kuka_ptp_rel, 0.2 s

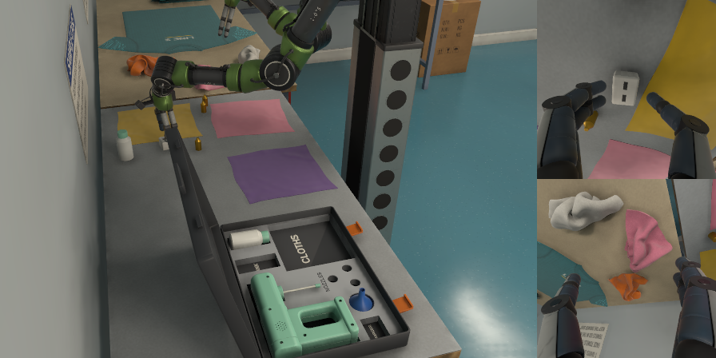R joints 48 -12 134 -38 -81 -120, 278 -549 243, 18 -29 -94, 36 91 -21, 126, tips 0 -75 146, 12 74 147, -12 74 147. L joints -28 22 66 32 -61 125, 556 -87 55, 0 0 -100, 28 -96 0, 56, tips 0 37 145, 12 -36 147, -12 -36 147. Torso joints 726. Base. Camera 563 1454 884, -18 -81 -56, -98 22 0

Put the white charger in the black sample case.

L: PTP_REL {A1 0.01, A2 -0.11, A3 -0.31, A4 0.13, A5 0.36, A6 -0.26}
L: GRIP(50.1)
L: SET_thumb({thumb_x 0.0, thumb_y -3.3, thumb_z 0.0})
L: SET_index({index_x 0.0, index_y 3.1, index_z 0.1})
L: SET_middle({middle_x 0.0, middle_y 2.1, middle_z 0.0})
